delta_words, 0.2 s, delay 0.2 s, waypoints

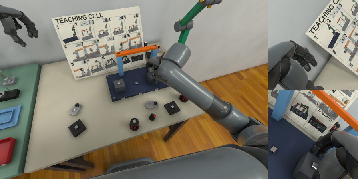R 96 464 427, -1 100 0, -30 0 95, 65, tips 17 6 124, 27 87 125, 6 87 125, -13 40 65. L -413 268 438, -1 100 0, -10 0 -100, 45, tips 17 -16 123, 26 -78 124, 6 -77 125, -13 -40 66. Base. Head -11 54. Camera 522, 0 81 58, 100 0 0

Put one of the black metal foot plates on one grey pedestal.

R left 18 up 26 near 13 tipaway 0 open 6t500497500i500502500m500504500r500500501 L right 1 tipaway 0 close 1t501499500i500500500m500500499r500500500 B500500500
